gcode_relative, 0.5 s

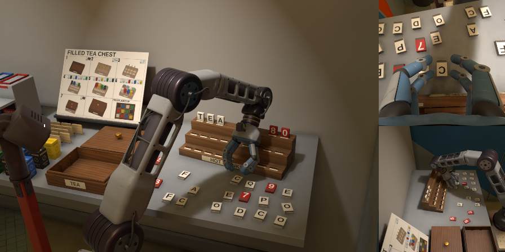R 702 -244 828, -63 13 -77, 20 98 0, 34, tips 18 -25 147, 18 25 147, -18 25 147, -18 -25 147. Base. Camera -333 -499 1510, 83 34 -44, 35 -94 -6

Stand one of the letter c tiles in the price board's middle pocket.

G91 G1 X-0.4 Y-0.2 Z-11.7 A0.1 B0.3 C0.3 S34.1
